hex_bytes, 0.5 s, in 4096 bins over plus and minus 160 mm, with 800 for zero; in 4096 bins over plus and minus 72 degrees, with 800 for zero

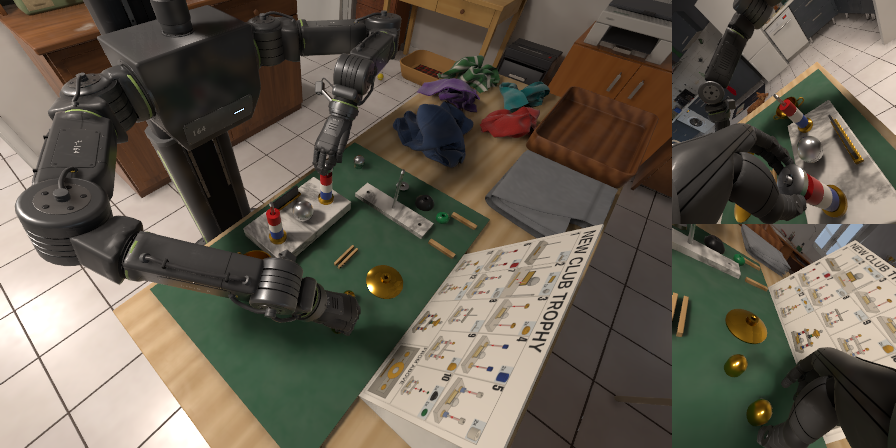R 23 596 222, 0 100 0, 100 0 6, 32, tips 13 9 105, 13 70 106, 5 37 62, -8 33 55, -18 32 50. L -8 494 552, 0 100 -1, 45 0 89, 29, tips 12 -16 105, 20 -58 106, 5 -57 105, -8 -36 47, -19 -35 43. Base. Camera 657, 2 79 61, 100 -3 0

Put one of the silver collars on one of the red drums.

8008008008008008009378008008008008008008008008008008008007FD80E8007FF7FD899800800800D61800800800800800800800800800800800800800800800800800800
